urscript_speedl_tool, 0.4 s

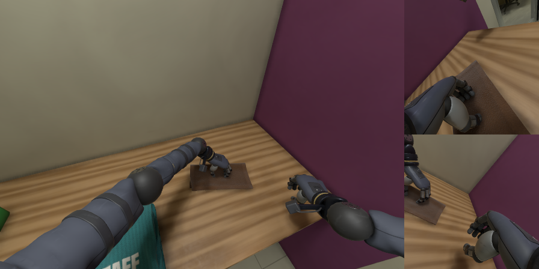R 320 525 285, 4 97 25, 13 -26 96, 22, tips 15 28 124, 21 66 125, 4 66 125, -12 66 121, -28 68 110. L 88 679 463, 0 100 -1, -100 0 -2, 42, tips 15 -18 124, 21 -75 125, 4 -75 125, -13 -76 122, -28 -77 109. Base. Head 0 41. Camera 702, 0 66 75, 100 0 0

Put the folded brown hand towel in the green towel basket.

speedl(in_tool([0.000, 0.000, 0.000, 0.00, 0.00, 0.00]), a=5) # right
rq_move(196) # right
set_thumb([0.000, 0.000, 0.000]) # right
set_index([0.000, 0.000, 0.000]) # right
set_middle([0.000, 0.000, 0.000]) # right
set_ring([0.000, 0.000, 0.000]) # right
set_little([0.000, 0.000, 0.000]) # right
speedl(in_tool([0.000, 0.000, 0.013, 0.00, 0.00, 0.00]), a=5) # left
rq_move(143) # left
set_thumb([0.000, 0.000, 0.000]) # left
set_index([0.000, 0.000, 0.000]) # left
set_middle([0.000, 0.000, 0.000]) # left
set_ring([0.000, 0.000, 0.000]) # left
set_little([0.000, 0.000, 0.000]) # left
set_base([0.000, 0.000, 0.000])
set_head([0.00, 0.00])
